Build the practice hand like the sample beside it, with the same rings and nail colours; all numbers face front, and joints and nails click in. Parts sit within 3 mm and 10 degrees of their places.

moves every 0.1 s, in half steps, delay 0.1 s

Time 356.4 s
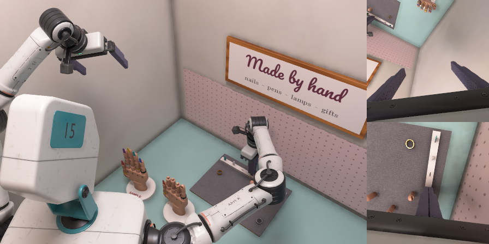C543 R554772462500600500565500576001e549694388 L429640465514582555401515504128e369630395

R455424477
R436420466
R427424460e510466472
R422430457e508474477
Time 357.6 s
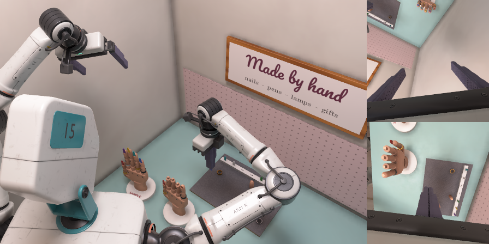C543 R508728435501600501566499575001e553678377 L429640465514582555401515504128e369630395

R425466443e485468512
R435476451e485470512
R453486466e488480510
R472494479
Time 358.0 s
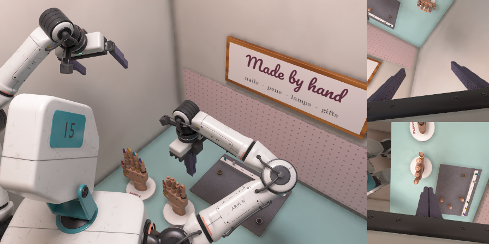C543 R491720422501600501566498575001e550672379 L429640465514582555401515504128e369629395

R487498489
hold
hold
hold
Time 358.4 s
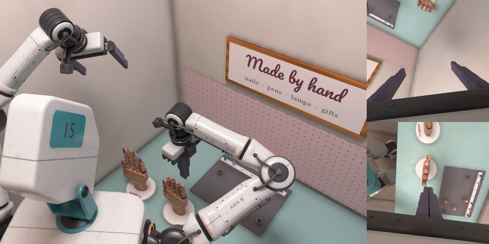C543 R488719419500600501566499575001e549670380 L429640465514582555401515504128e369629395

hold
R495500496
R490502492
R483508487500502500500
R480514484
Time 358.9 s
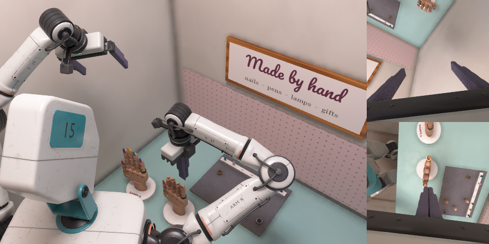C543 R486720418500600500566500575001e548670380 L429640465514582555401515504128e369629395

R487520489
R496522494
R500520500
R500514500
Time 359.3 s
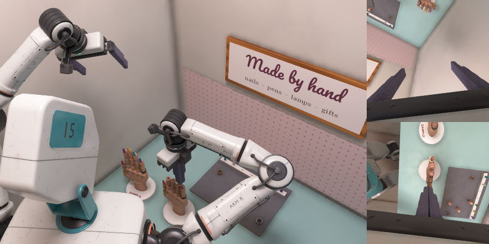C543 R484724416500600500566500575001e548671381 L429640465514582555401515504128e369629395

R501510503
R503510503
R503512503
R500514500
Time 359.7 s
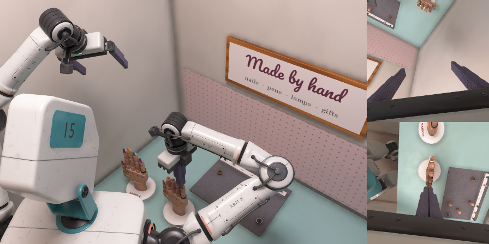C543 R484726417500600500566500575001e549672381 L429640465514582555401515504128e369629395

R498520499
R498522499500498500500
R501516498
R500512500
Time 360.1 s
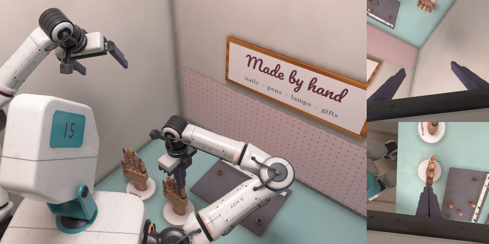C543 R484729416500600500566500575001e549674381 L429640465514582555401515504128e369629395

R502506501
R502500501
hold
R500498500
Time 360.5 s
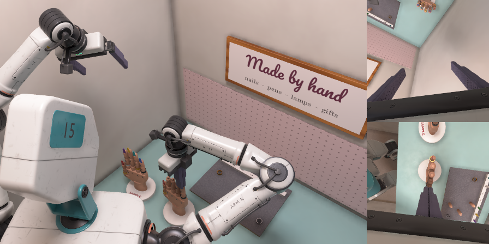C543 R484729416500600500566500575001e549674381 L429640465514582555401515504128e368629395

hold
hold
R500498500500500500512
hold
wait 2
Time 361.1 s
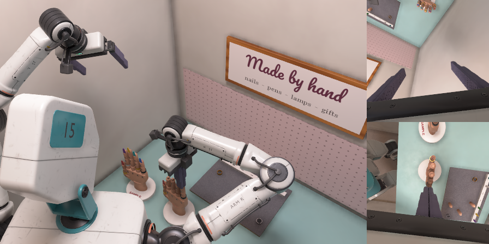C543 R484729416500600500566500575006e549674381 L429640465514582555401515504128e369629395

R500494500
R500482500
R501466503500502500515e495482496
R509456505e496482494
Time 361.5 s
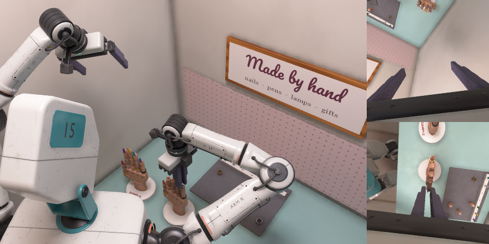C543 R484727416500600500566500575013e549673381 L429640465514582555401515504128e369629395

R524464515500510500500e502492490
R545488529500522500500
R562514540500544500500
R571530543500570500500
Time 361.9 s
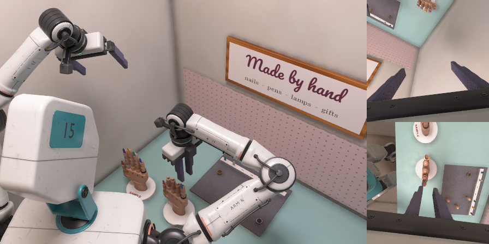C543 R489721420500600500572500569028e550671378 L429640465514582555401515504128e369630395

R572538541500584500500
R565540537501590498500
R560540533501592498500e511514483
R557540531501592498500e507508486
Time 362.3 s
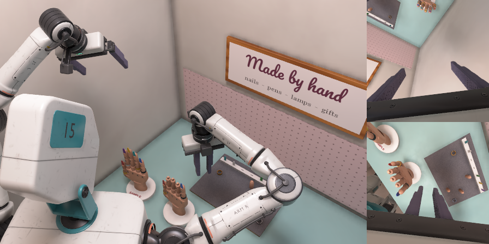C543 R505728429499600500599501515028e554678374 L429640465514582555401515504128e369629395

R557540530501590498500
R558542528501590498500
R558544528501592498500
R558544528501592498500
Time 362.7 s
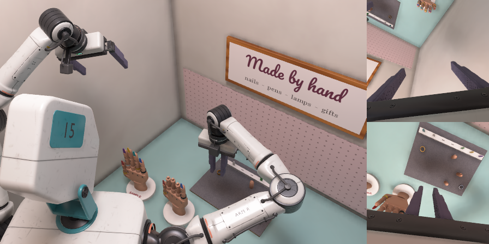C543 R518738435500600499585500447028e555681371 L429640465514582555401515504128e369629395

R559544526503592499500
R559544526503592499500e503510497
R561546527500590500500e500508504
R564550528500590500500e499510508
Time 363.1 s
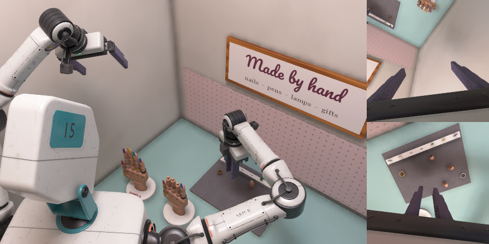C543 R531748441500600500529500404028e556684371 L429640465514582555401515504128e368629395

R567556527501580498500e498512510
R569556526501558498500e497514514
R558546521501534498500e497510509
R538530512503516499500
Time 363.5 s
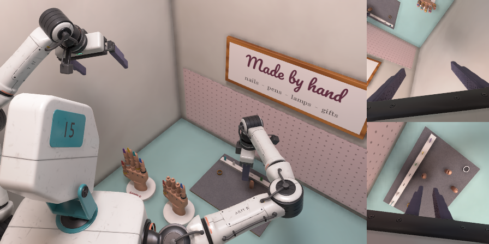C543 R546760447500600499471499404028e556687373 L429640465514582555401515504128e368629396

R519514507
R508504503
hold
R500500500
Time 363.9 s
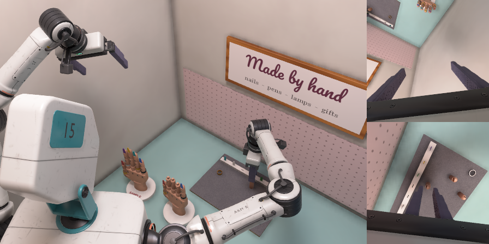C543 R552764449500600500464500407028e555688374 L429640465514582555401515504128e369629395

hold
R500504500
R500510500
R500522500
R500536500
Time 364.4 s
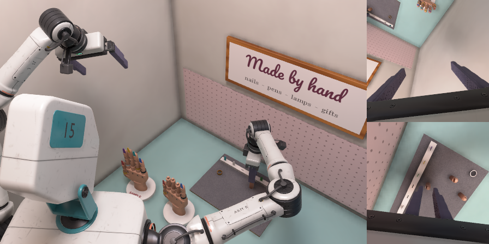C543 R552766449500600500464500407028e556688374 L429640465514582555401515504128e369629395

R500544500
R500546500
R500538500
R500526500
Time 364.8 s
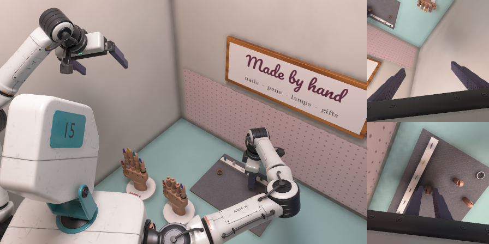C543 R552775449500600500464500407028e555691375 L429640465514582555401515504128e369629395

R500514500500500500500
hold
hold
R500500500500500500472
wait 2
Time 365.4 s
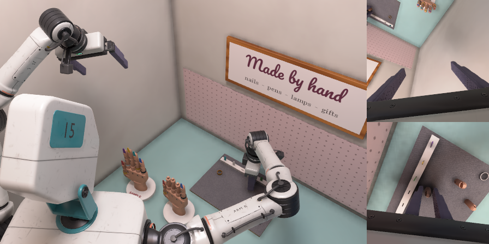C543 R552778449500600500464500407028e555692376 L429640465514582555401515504128e369629395

hold
hold
hold
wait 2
R500486500
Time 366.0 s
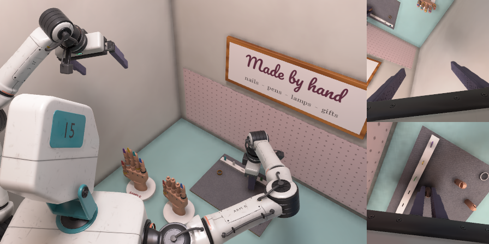C543 R552778449500600500464500407016e555692376 L429640465514582555401515504128e369629395

R496470500500498500500
R482448496500488500500
R469430491500472500500
R455424488498446499500e502478490
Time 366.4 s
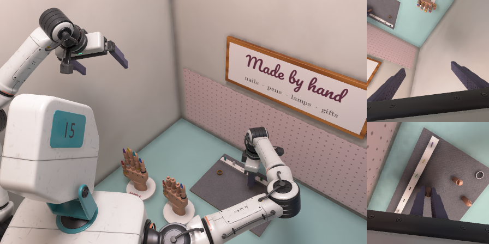C543 R550771449500600500468500405016e556690375 L429640465514582555401515504128e369629395

R446430484497424501500e500478496
R444440484499412502500e500482496
R447448483499410502500e499486497
R449452483500410500500e498488499
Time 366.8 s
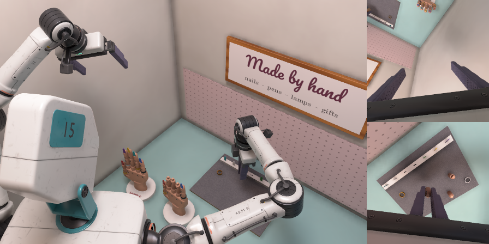C543 R539756446500600500521500402016e556686372 L429640465514582555401515504128e368629396

R448454485500410500500e497488501
R447454483499410502500e496488505
R446456480497410501500e497486503
R446458480500410500500e493482508
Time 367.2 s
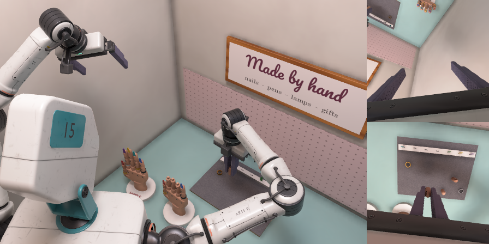C543 R528745442500600500579500439016e556683372 L429640465514582555401515504128e369629396

R446458480500410500500
R446460478497410501500
R444460477497410501500
R441460476499410502500
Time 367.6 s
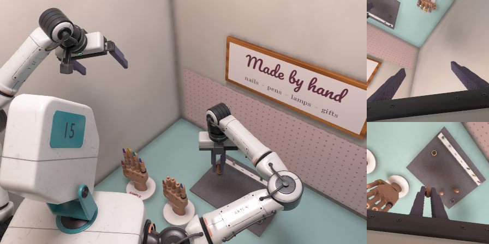C543 R515736437500600500600500504016e554680374 L429640465514582555401515504128e369630395

R436460472500412500500e488478515
R423456465500424500500e482468521
R411454459499440502500e476464525
R413462457499466502500
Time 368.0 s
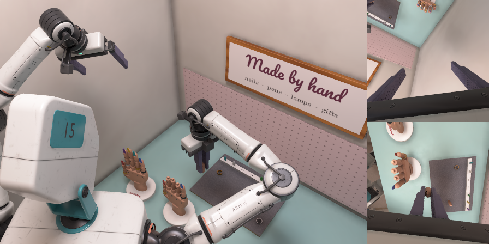C543 R500726431501600501577499564016e551675378 L430640465514582555401515504128e369629395

R423476459497488501500
R445490471
R468500484
R486504493
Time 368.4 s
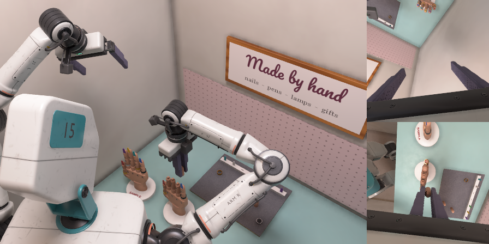C543 R484720423501600500565499576016e546668383 L429640465514582555401515504128e369629395

hold
hold
hold
R498512499
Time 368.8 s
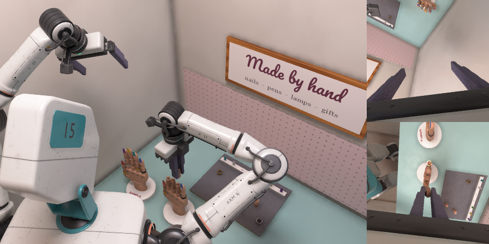C543 R482721422500600500565500576016e545668384 L429640465514582555401515504128e369629395

R497524497
R495532496
R495534496
R498528499
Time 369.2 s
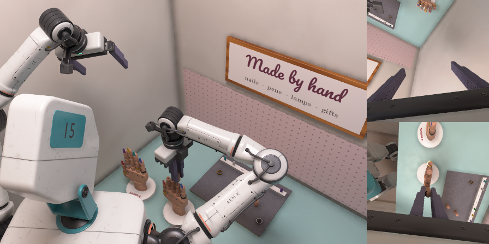C543 R481726421500600500565500576016e545669385 L429640465514582555401515504128e369629395

R500518500
R500514500
R500514500
R498518499
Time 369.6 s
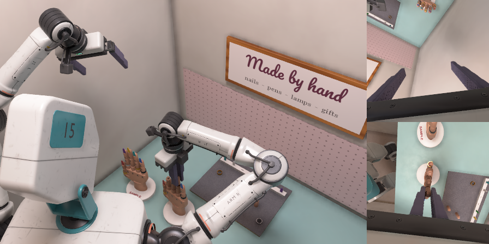C543 R481730421500600500565500576016e546671385 L429640465514582555401515504128e369629395

R498524499
R500528500
R500528500
R500530500
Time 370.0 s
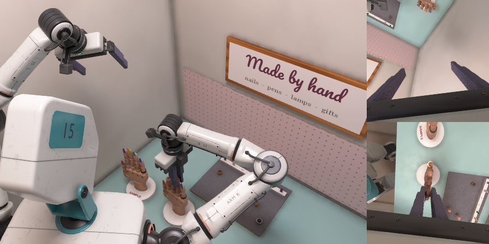C543 R480732421500600500565500576016e546672385 L429640464514582555401515504128e369629395

R502528501
R502516501e501498496
R502504501
R502500501
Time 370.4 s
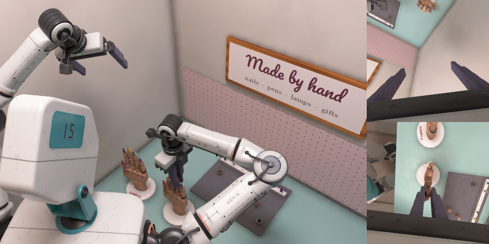C543 R480732421500600500565500576016e546672385 L429640465514582555401515504128e368630395

hold
hold
R500500500501500498510
hold
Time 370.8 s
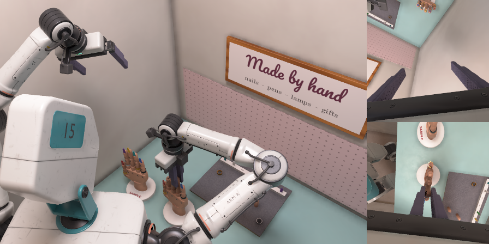C543 R480732421500600500565500576016e546671385 L429640465514582555401515504128e369630395

R500500500500500500500
hold
hold
hold
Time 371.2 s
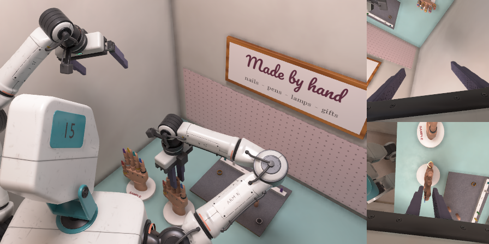C543 R480732421500600500565500576026e546671385 L429640465514582555401515504128e369630395

R500494500
R500482500
R500462500
R500440500
R506436507500500500507
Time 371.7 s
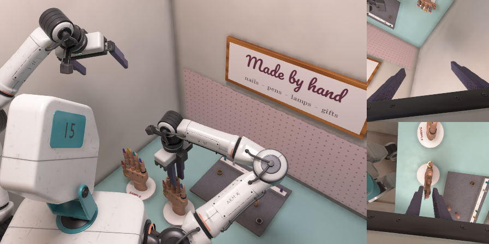C543 R480727421500600500565500576026e546670385 L429640465514582555401515504128e369630395

R515448516
R529476532
R542508549
R551538564e509524503
